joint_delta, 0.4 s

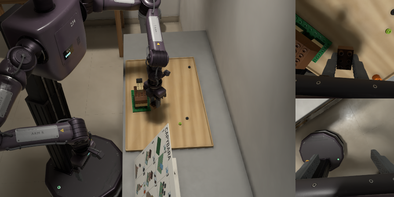R joints 53 77 -84 124 -69 -23 132, 305 -298 127, 0 0 -100, 0 -100 0, 110. L joints 77 37 -107 97 -67 -13 32, 435 151 104, 0 0 -100, 89 -45 0, 31. Torso joints 840. Base. Camera 824 -846 1286, -27 63 -73, 93 37 -3

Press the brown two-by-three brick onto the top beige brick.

R500499500498501499499500 L500641535676449465794470 T501 B500500500
